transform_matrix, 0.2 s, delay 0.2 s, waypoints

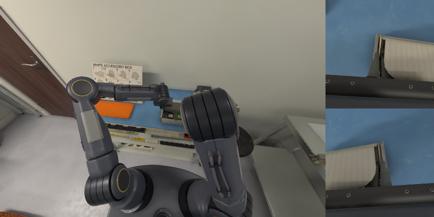R 530 -115 136, 42 -2 -91, -9 -100 -2, 2. L 533 73 135, 42 1 -91, 5 -100 1, 2. Base. Head 8 50. Camera 49 12 702, 63 9 -77, 14 -99 0
right matrix: 0.904 -0.085 0.420 0.530 -0.084 -0.996 -0.021 -0.115 0.420 -0.016 -0.907 0.136; gripper: 0.002
left matrix: 0.907 0.050 0.419 0.533 0.050 -0.999 0.011 0.073 0.419 0.011 -0.908 0.135; gripper: 0.002
base: 0.000 0.000 0.000
head: 0.139 0.880

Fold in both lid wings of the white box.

right matrix: 0.589 -0.025 0.808 0.511 -0.022 -1.000 -0.014 -0.118 0.808 -0.010 -0.589 0.096; gripper: 0.000
left matrix: 0.591 0.015 0.806 0.511 0.019 -1.000 0.005 0.076 0.806 0.012 -0.591 0.095; gripper: 0.000
